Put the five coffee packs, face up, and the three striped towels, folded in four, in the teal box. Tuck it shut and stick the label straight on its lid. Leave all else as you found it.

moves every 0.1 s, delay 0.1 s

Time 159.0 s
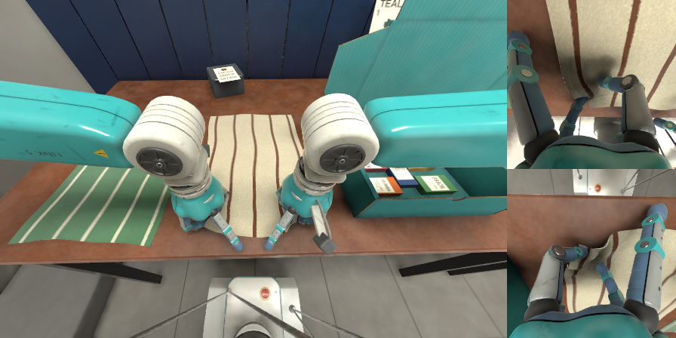C552 R522587284500600500427500569042t500473622i592500612m500529623r408500612e593519273 L478586283500600500569500573042t500530622i595500609m500474622r410500614e407516276 E500552

R502500498t500480499m500515500 L497501498t500516500m500481500r497500497
R502500498t500487499i503500498m500510500 L498501498t500510500i501500499m500486500
R502500498t500500501m500498500 L498501498t500501500i501500500m500501500r494500495
R502500498t500514500i499500501m500484498r504500503 L497500498t500489499i499500501m500515498r496500496
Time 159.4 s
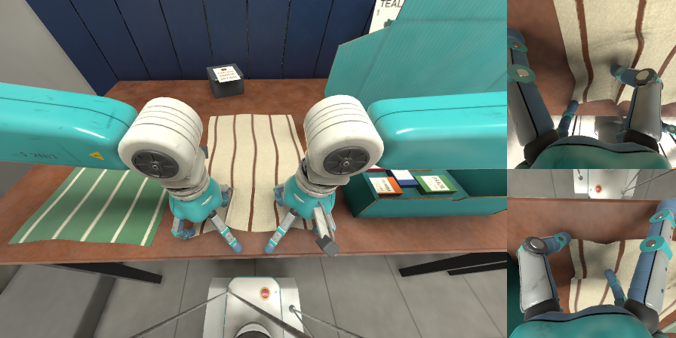C552 R523588283500600500427500569073t500454622i595500610m500540622r404500608e594519272 L477586283500600500569500573070t500543622i597500608m500460622r409500613e407516276 E500552

R502500498t500522497i496500503m500474494r505500504 L497500497t500482498i495500504m500524495r499500499
R502500498t500502501i502500498m500500501r499500499 L498501497t500482496i495500504m500524493r504500503
R502500498t500501501i503500498m500500501r498500498 L498500498t500488498i495500504m500515496r505500504
R501500498t500504500i499500501m500495500r501500501 L498499498t500495500i495500504m500504501r505500504
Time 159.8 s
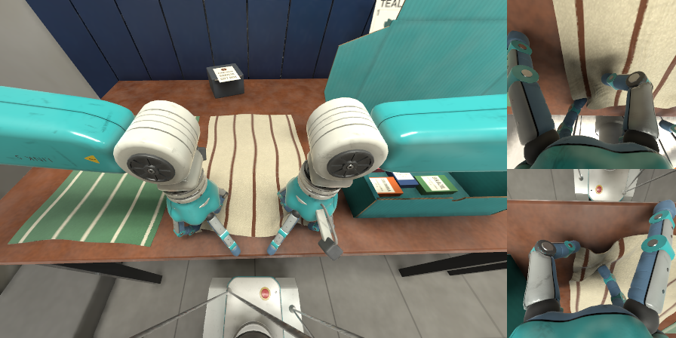C552 R524588282500600500427500569047t500468622i595500610m500528621r405500610e595519272 L476587282500600500569500573026t500524619i592500612m500485617r410500614e406516275 E500552

R502501497i495500504r505500504 L498500498t500500502i495500504m500497504r506500504
R502501497t500503500i493500506m500495500 L498500498i494500504r506500504
R501500498t500501501r505500504 L498501497t500502502i494500504m500497503r503500502
R501500498i499500500m500501501r505500503 L498501497m500497502
